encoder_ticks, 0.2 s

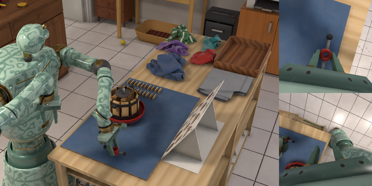R joints 122 48 -76 128 -110 129 94, 372 -182 242, 0 0 -100, -83 -56 0, 40. L joints 111 -4 -111 63 -112 82 46, 617 -46 58, 27 2 -96, 2 -100 -1, 36. Torso joints 218. Base. Camera 1311 -1154 1297, -37 73 -57, 89 46 1
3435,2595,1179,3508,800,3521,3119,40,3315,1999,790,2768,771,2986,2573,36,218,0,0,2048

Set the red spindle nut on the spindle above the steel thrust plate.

3435,2595,1179,3508,800,3521,3120,40,3385,2073,793,2884,768,3065,2742,25,218,0,0,2048
